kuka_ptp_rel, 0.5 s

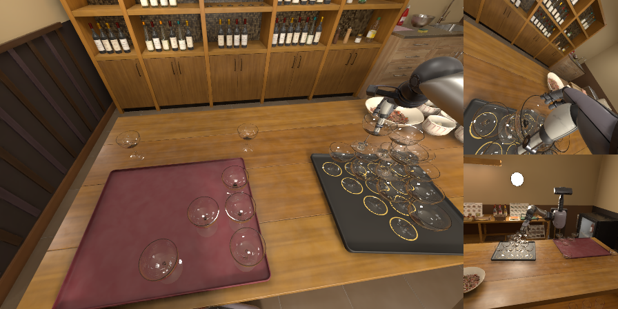R joints 132 46 45 62 -80 -60 35, 630 -370 1176, 2 1 -100, 91 -41 1, 81, tips 9 -9 103, 19 90 104, 3 89 103, -11 86 101. Torso joints 826. Base. Camera 131 8 1499, 68 9 -72, 13 -99 0

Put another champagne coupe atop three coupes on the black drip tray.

PTP_REL {A1 -0.55, A2 1.91, A3 -1.97, A4 2.97, A5 -1.41, A6 3.11, A7 1.74}
GRIP(70.5)
